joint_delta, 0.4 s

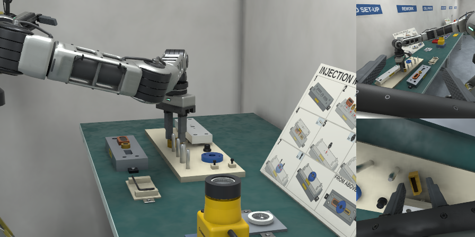R joints 73 15 -77 70 -109 92 -139, 519 -60 44, 0 0 -100, -22 98 0, 41. L joints -13 39 60 128 -41 90 -58, 253 288 318, 34 -94 -7, -89 -29 -35, 110. Torso joints 376. Base. Camera -229 -1406 471, 48 85 -24, 87 -49 0

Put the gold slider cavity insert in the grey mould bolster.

R496500498500498496501459 B500500500
